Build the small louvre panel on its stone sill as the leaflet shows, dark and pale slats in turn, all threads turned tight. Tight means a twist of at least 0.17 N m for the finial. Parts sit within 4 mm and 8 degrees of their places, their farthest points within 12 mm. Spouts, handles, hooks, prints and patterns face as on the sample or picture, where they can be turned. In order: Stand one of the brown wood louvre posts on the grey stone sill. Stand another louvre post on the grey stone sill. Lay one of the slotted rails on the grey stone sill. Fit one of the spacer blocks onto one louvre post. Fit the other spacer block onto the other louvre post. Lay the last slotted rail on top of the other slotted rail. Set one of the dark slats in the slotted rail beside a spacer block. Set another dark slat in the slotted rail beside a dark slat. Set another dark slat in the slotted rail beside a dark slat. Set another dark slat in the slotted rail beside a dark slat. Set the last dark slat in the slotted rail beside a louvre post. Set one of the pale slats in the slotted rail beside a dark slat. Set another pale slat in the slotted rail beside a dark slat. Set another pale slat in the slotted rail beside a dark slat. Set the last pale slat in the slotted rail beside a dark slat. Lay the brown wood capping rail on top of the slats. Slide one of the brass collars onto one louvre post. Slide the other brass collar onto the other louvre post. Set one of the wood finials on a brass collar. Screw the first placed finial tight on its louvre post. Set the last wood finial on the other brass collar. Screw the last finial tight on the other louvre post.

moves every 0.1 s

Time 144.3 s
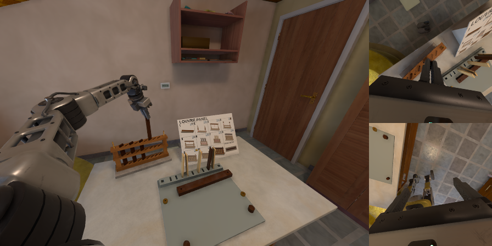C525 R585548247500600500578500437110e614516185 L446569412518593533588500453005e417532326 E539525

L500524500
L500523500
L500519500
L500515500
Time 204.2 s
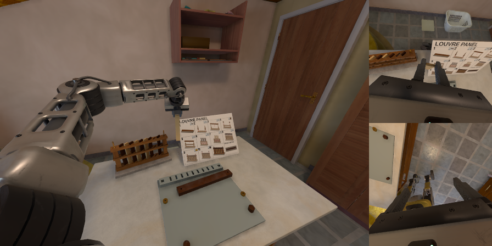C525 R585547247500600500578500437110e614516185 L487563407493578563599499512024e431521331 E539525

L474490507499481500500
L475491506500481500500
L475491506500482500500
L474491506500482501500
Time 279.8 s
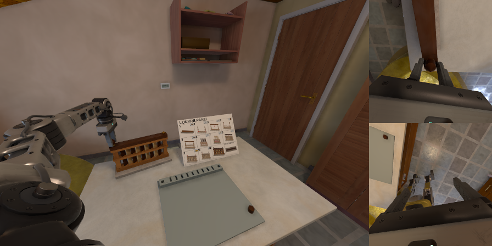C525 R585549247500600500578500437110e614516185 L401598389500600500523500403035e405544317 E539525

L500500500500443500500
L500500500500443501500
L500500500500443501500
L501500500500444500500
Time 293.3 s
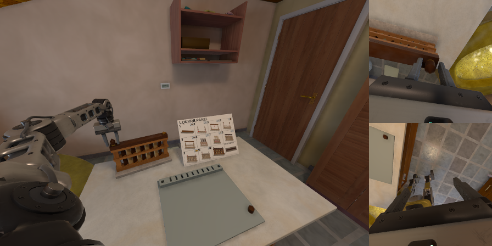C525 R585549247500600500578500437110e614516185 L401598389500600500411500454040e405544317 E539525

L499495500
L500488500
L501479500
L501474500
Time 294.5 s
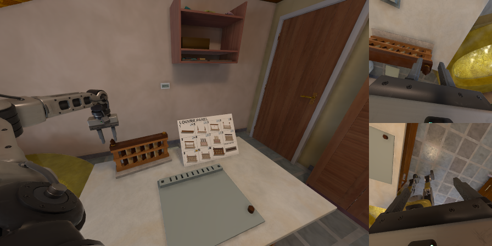C525 R585549247500600500578500437110e614516185 L406586378499600500411499455040e397526306 E539525

L503500494
L501500498
hold
hold
B500500499
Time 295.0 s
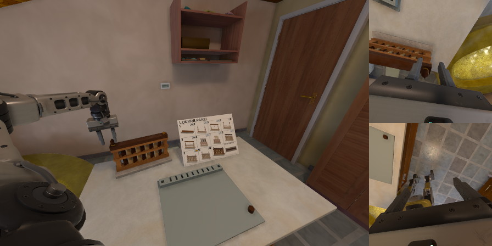C525 R585549247500600500578500437110e614516185 L407586375499600500411500455040e396525304 E539525

B500500492
B500500480
L501500501 B500500466
B500500454
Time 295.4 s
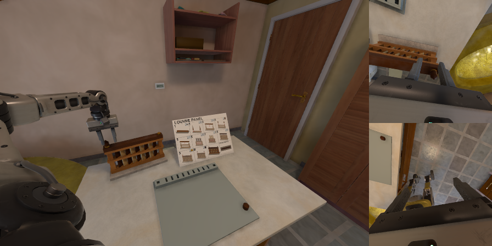C525 R585549247500600500578500437110e614516185 L407586375500600500411500455040e396525304 E539525

R501500499 L502500500 B500500443
B500500434
L501500500 B500500428
B500500425
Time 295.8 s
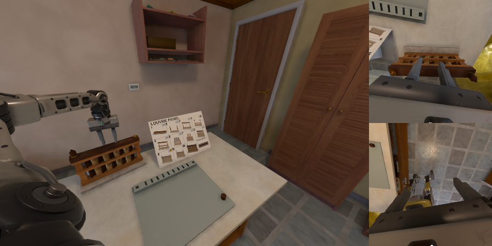C525 R586549247500600500578500437110e613517181 L408586375500600500411500455040e399525307 E539525

B500500425
B500500426
L500499500 B500500430
B500500437
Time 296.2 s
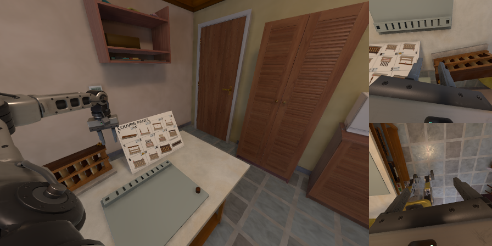C525 R585549247500600500578500437110e613517181 L408586376499600500411500455040e398525307 E539525

B500500446
B500500457
L499500500 B500500469
B500500483
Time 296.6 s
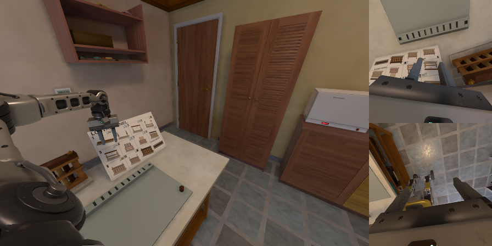C525 R585549247500600500578500437110e613517183 L408586376499600500411499455040e397525305 E539525

R499500501 L498500499 B503500495
B514500500
B530500501
B544500500
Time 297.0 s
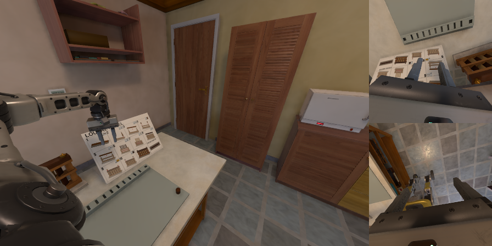C525 R585548247500600500578500437110e614517185 L408586376500600501411500455040e397525305 E539525

B553500500
B554500500
B549500500
B537500500
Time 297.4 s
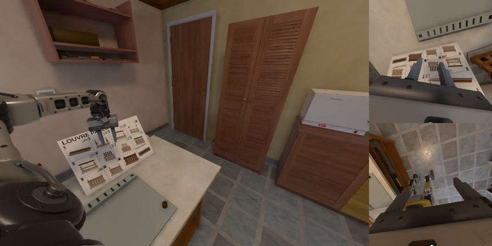C525 R585549247500600500578500437110e613516184 L407586375499600500411500455040e396525304 E539525

L499500499 B521500500
B506500504
B499500516
B498500534
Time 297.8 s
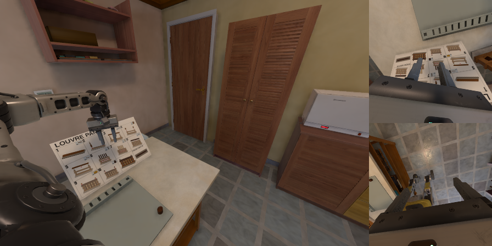C525 R585549247500600500578500437110e614517185 L407586375499600500411500455040e396525304 E539525

R500500502 L499500500 B499500550
L499501500 B500500559
L498500500 B501500561
B501500555
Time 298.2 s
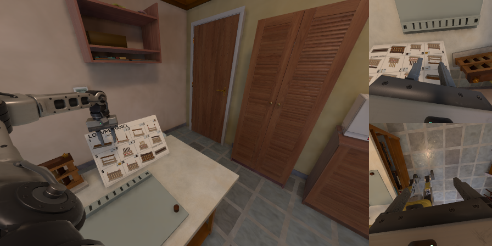C525 R585549247500600500578500437110e615516188 L407587375499600500411500455040e394525302 E539525

B500500542
L501500500 B500500523
R500500499 L501500500
L503500500
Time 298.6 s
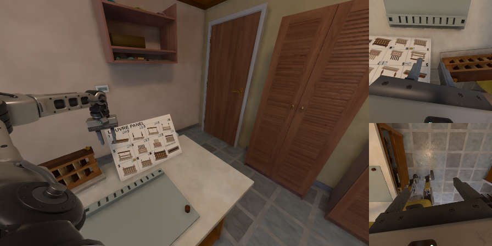C525 R585549247500600500578500437110e614516185 L407586375500600501411500455040e396525304 E539525

L502500500
hold
hold
L500500500 E509500
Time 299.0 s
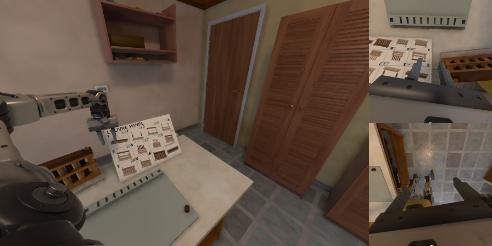C525 R585549247500600500578500437110e614516185 L407586375500600500411500455040e396525304 E539525

E533500
E565500
E593500
E605500
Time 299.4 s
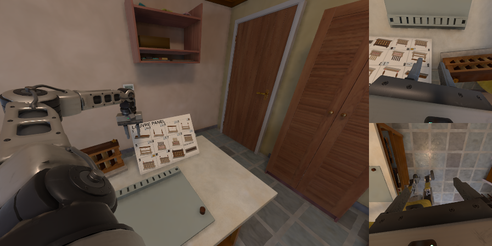C525 R587549233500600500567500426110e606516167 L432586388500600500405500469040e410525319 E548525

E594500
E565500
hold
hold
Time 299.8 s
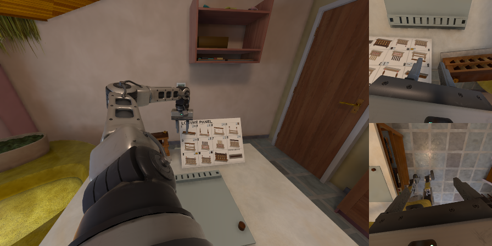C525 R583549199500600500534500406110e575516131 L497586401500600501400500507040e451525346 E570525

hold
hold
hold
hold
L503502495500498500500
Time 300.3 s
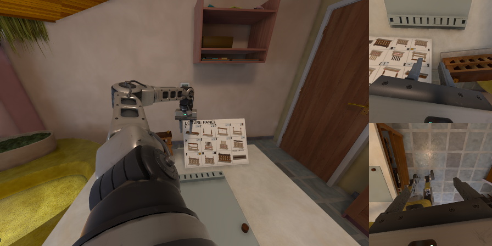C525 R583549198500600500533500406110e574516130 L500586401500600501400500509040e453525347 E571525

L507504489500496500500
L514508479500492500500
L520512470500489500500
L525515463500486500500
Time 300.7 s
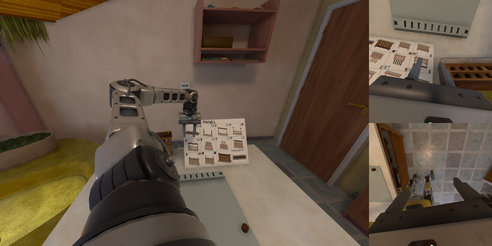C525 R583549198500600500533500406110e574516130 L504589395500600501400500500040e452523346 E571525

L527516460500484500500
L528516459500483499500
L528516458499483499500
L528516458499483500500
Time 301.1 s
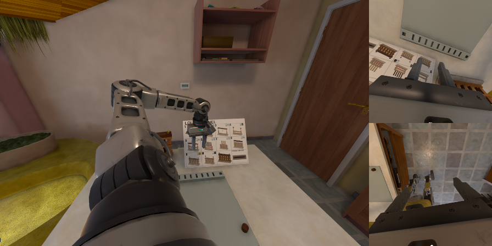C525 R583549198500600500533500406110e574516130 L517597375500600501403500474040e453524347 E571525

L528517458499483500500
L528517458500483499500
L528516458500483499500
L528516458500483500500
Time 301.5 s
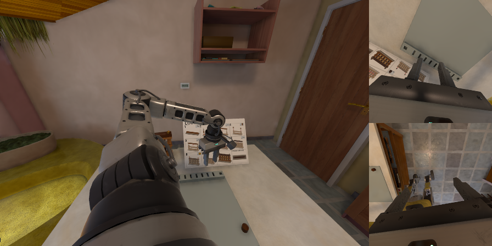C525 R583549198500600500533500406110e574516130 L530604357500600500413500452040e459533351 E571525

L528517458500483500500
L528517458500483500500
L528516458500483500500
L528517458500483499500e533540498
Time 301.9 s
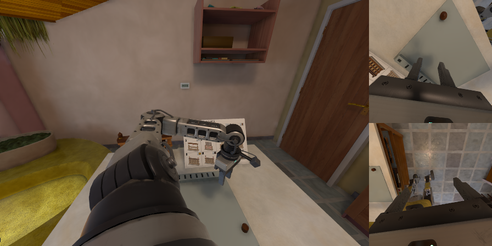C525 R583549198500600500533500406110e574516130 L542611339500600501427500432040e471553353 E571525

L527519459500483499500e535538494
L526522460499484500500e536538490
L525526462499485500500
L521529469500487500500
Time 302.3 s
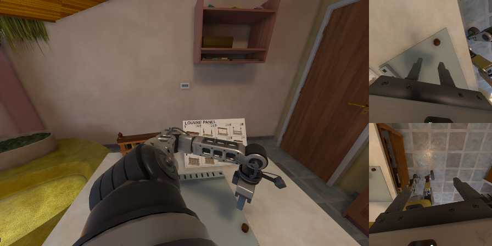C525 R583549198500600500533500406110e574516130 L552619324500600500443500418040e486569349 E571525

L515531477500490500500
L508526486500495500500
L503517494500498499500
L501508499
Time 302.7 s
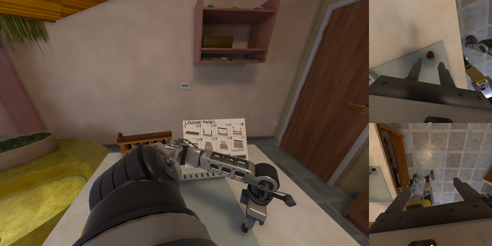C525 R583549198500600500533500406110e574516130 L557631315500600500453500411040e491576345 E571525

hold
hold
hold
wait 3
L500502500500502500500
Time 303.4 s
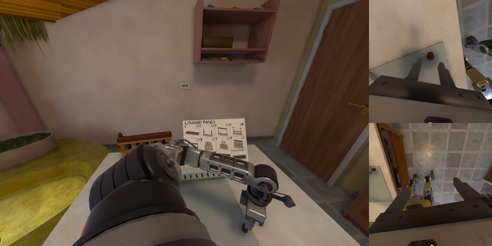C525 R583549198500600500533500406110e574516130 L557631315500600500454500411040e491577345 E571525

L499505501500505500500
L499510501500509501500
L499513501500512501500
L500515500500511500500
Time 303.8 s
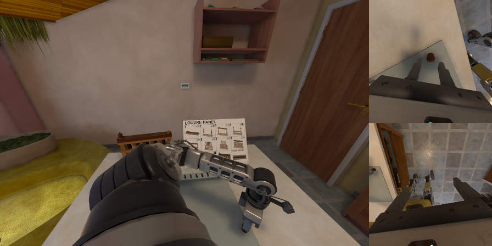C525 R583549198500600500533500406110e574516130 L557636316500600500441500419040e491577344 E571525

L499515500500508500500
L499518500
L499520500500501500500
L500517500
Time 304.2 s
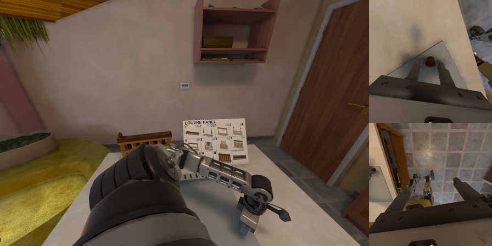C525 R583549198500600500533500406110e574516130 L557644316499600500437500422040e491579343 E571525

L500510500
L500505500
hold
L500500500
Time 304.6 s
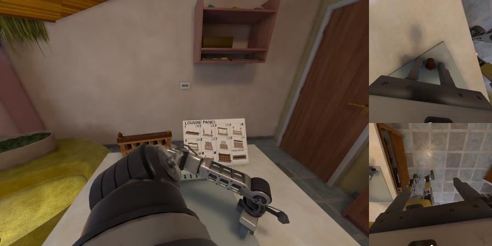C525 R583549198500600500533500406110e574516130 L557646316500600500437500422040e491580342 E571525

L500499500500500500480
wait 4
L500500500500500500494
hold
hold
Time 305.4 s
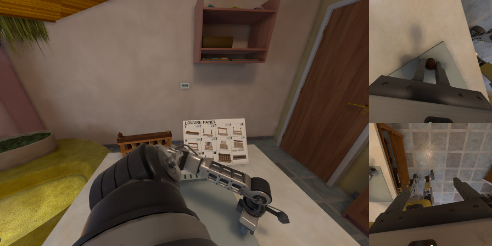C525 R583549198500600500533500406110e574516130 L557646316500600500437500422024e491580342 E571525

L500494500
L500485501
L496474506500498500500
L491466512500495500500
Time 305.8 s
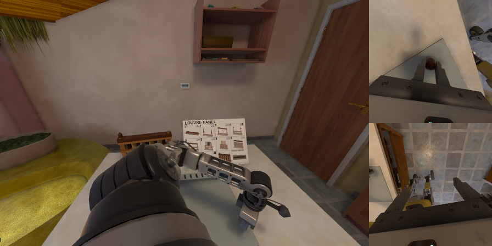C525 R583549198500600500533500406110e574516130 L556639317500600500438500421024e490578344 E571525

L482464523500491500500
L475466531500488500500
L471471537500486500500
L470475540500485500500
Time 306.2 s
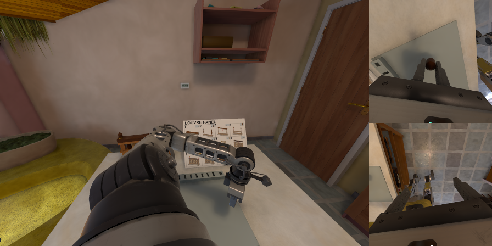C525 R583549198500600500533500406110e574516130 L545624331500600500454500411024e478564351 E571525

L468478541499484501500
L468480541500484501500
L468480542500484500500
L468480542500485500500
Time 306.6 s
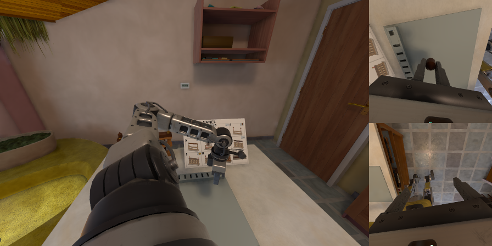C525 R583549198500600500533500406110e574516130 L533616346500600500474500403024e464542352 E571525

L467480542500485500500
L467480542500484500500
L468480542500484500500
L468480542501484501500
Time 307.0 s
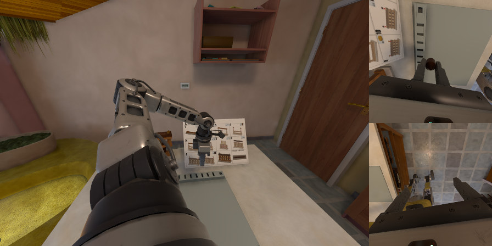C525 R583549198500600500533500406110e574516130 L517606367500600500500500400024e455522347 E571525

L468480542501484501500
L468480542500484500500
L467480541500485500500
L467480541500485500500
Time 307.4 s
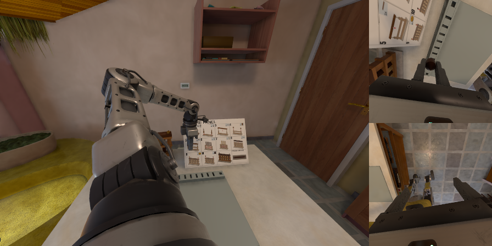C525 R583549198500600500533500406110e574516130 L503597384500600500523500403024e451515343 E571525

L468480541500484500500
L468481541500484501500
L468481542501484501500
L468480542501484500500
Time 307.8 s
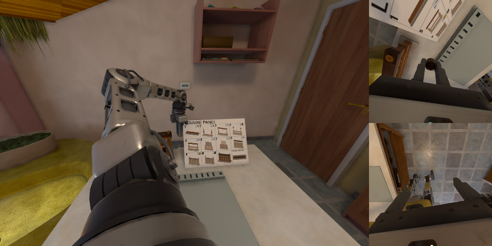C525 R583549198500600500533500406110e574516130 L491590400500600500543500410024e451515343 E571525

L468480542501484500500
L470482540500485500500
L477488530500489501500
L485494519501493501500
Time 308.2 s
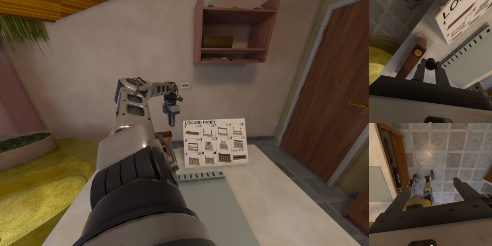C525 R583548198500600500533500406110e574516130 L478582417500600500562500421024e456522348 E571525

L489496514501495501500
L490497513500495500500
L490498514500495500500
L491501512500496500500
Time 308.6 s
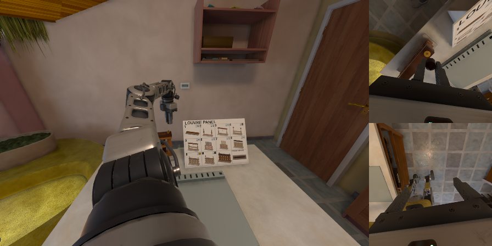C525 R583549198500600500533500406110e574516130 L474581422500600500567500426024e461528351 E571525

L493506509500496500500
L495507506
hold
hold
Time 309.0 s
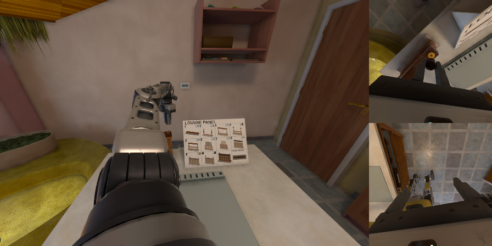C525 R583549198500600500533500406110e574516130 L472583424500600500569500428024e466530352 E571525

hold
hold
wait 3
L499505499
L500510498
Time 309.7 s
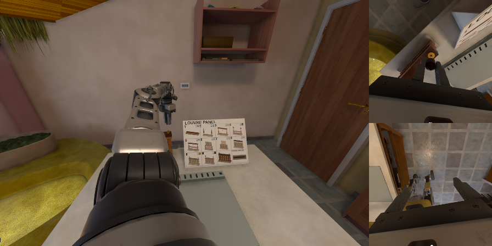C525 R583549198500600500533500406110e574516130 L472583424500600500569500428024e465530352 E571525

L500515497e488509498
L501517497e489508498
L502518498
L500515500
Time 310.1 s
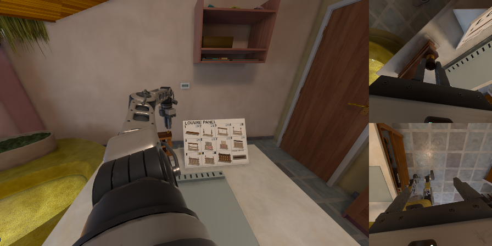C525 R583549198500600500533500406110e574516130 L472591423500600500569500428024e462533352 E571525

L500511500
L500508500
L500505501
L500505502
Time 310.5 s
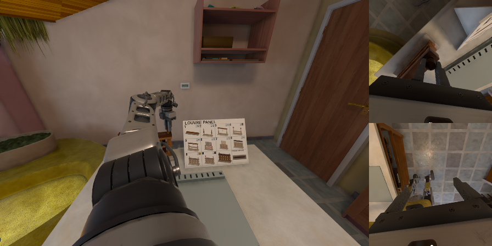C525 R583549198500600500533500406110e574516130 L472595423500600500569500428024e462535352 E571525

L500504503
L499504502e503511502
L499502501e502509501
hold
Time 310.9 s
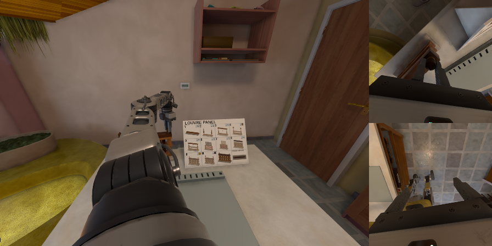C525 R583549198500600500533500406110e574516130 L472596424500600500569500428024e463539352 E571525

hold
hold
L500502501500521500500
L500502501500543500500
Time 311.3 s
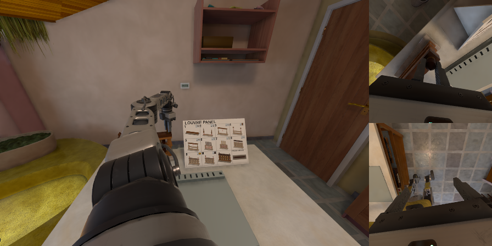C525 R583548198500600500533500406110e574516130 L472596424500600500561500421024e463539352 E571525

L500502501500554500500
L500502501500557500500
L500502500500558500500
L500502500500558500500
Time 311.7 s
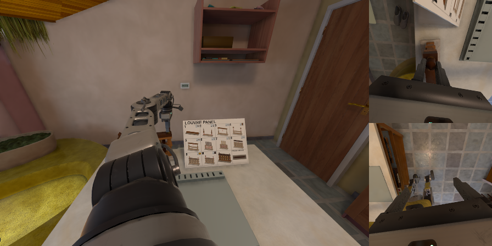C525 R583548198500600500533500406110e574516130 L472596424500600500485500401024e463540352 E571525

L500502500500558500500
L500502500500557500500
L500502500500556500500
L500502500500551500500
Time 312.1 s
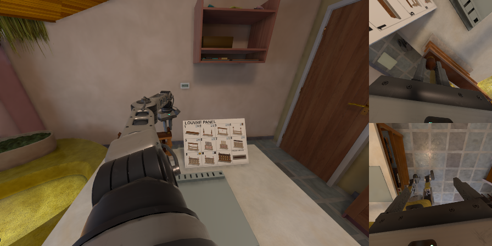C525 R583548198500600500533500406110e574516130 L472596424500600501417501444024e463540352 E571525

L500502500500532500500
L500502500500513500500
hold
hold
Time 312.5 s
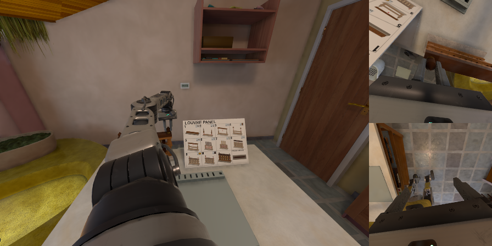C525 R583548198500600500533500406110e574516130 L472596424500600501404501471024e463539352 E571525

L500502500499500500511
hold
hold
L500500500500500500500
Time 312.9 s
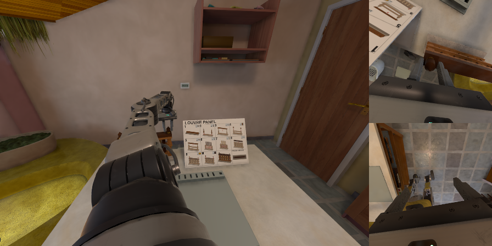C525 R583548198500600500533500406110e574516130 L472596424500600500404500470035e464541352 E571525

L500499500500497500500
L500500500500481500500
L500500500500462500500
L500500500500450500500
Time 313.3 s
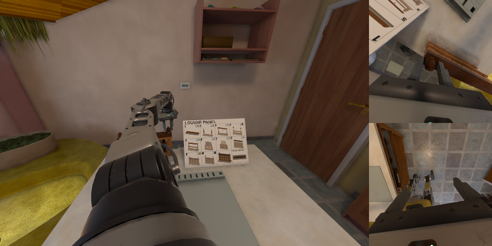C525 R583548198500600500533500406110e574516130 L472596424500600500412500453035e464541352 E571525

L500500500500445500500
L500500500500444500500
L500500500500444500500
L500500500500443500500
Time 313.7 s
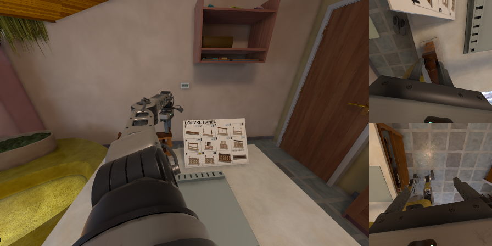C525 R583548198500600500533500406110e574516130 L472596424500600500482500402035e463540352 E571525

L500500500500443500500
L500500500500443500500
L500500500500443500500
L500500500500443500500
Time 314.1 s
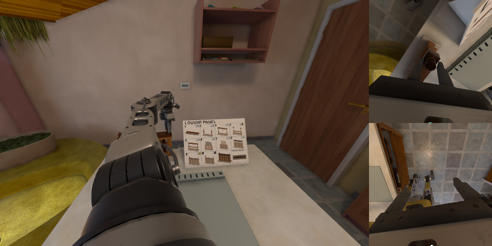C525 R583548198500600500533500406110e574516130 L472596424500600500562500421035e463540352 E571525

L500500500500443500500
L500500500500443500500
L500500500500443500500
L500500500500443500500
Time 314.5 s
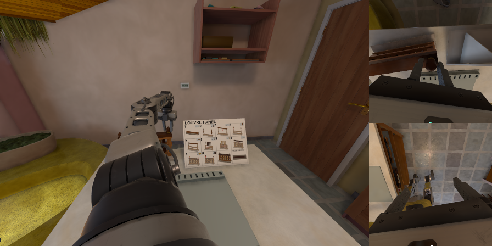C525 R583548198500600500533500406110e574516130 L472596424500600500600500493035e463540352 E571525

L500500500500443500500
L500500500500443500500
L500500500500443500500
L500500500500444500500
